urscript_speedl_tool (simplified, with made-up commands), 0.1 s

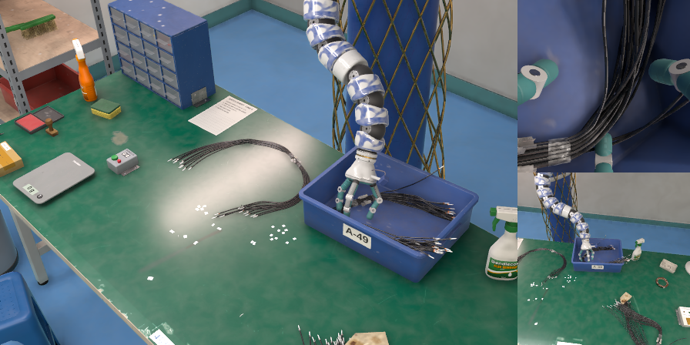R 188 1327 1481, -27 83 -49, -96 -28 5, 88, tips 0 -51 147, 44 25 146, -48 28 147. Camera 1364, -4 62 78, 100 6 0

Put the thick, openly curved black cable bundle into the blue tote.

speedl(in_tool([0.027, 0.010, -0.055, 0.01, -0.25, 0.25]), a=5)
rq_move(100)
set_thumb([0.000, 0.000, 0.000])
set_index([0.000, 0.000, 0.000])
set_middle([0.000, 0.000, 0.000])
